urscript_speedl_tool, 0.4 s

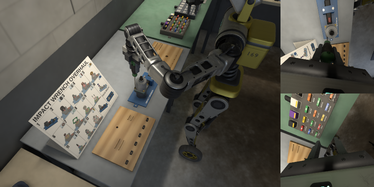R 380 721 1319, 0 100 0, 97 0 26, 46. L -30 666 683, 1 100 0, 70 0 -72, 32. Base. Camera 911, 0 79 62, 100 0 0

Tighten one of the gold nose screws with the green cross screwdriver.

speedl(in_tool([0.000, 0.000, 0.000, 0.00, 0.00, 0.00]), a=5) # right
rq_move(149) # right
speedl(in_tool([-0.001, 0.001, 0.000, -0.02, -0.02, 2.19]), a=5) # left
rq_move(255) # left
set_base([0.000, 0.000, 0.000])
